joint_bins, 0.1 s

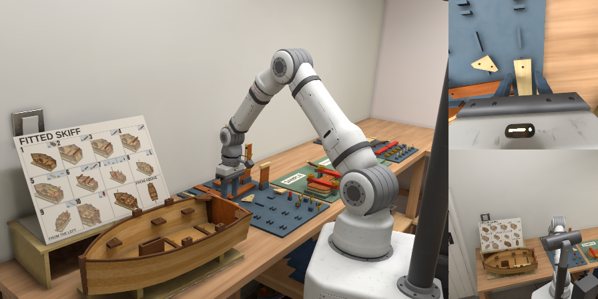R joints 32 43 100 1 38 -14, 532 -293 54, 0 1 -100, 32 95 1, 48. Torso joints 528. Camera 46 1097 698, 33 -89 -30, -93 -36 4

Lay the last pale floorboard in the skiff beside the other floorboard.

128 129 128 128 127 128 112 128
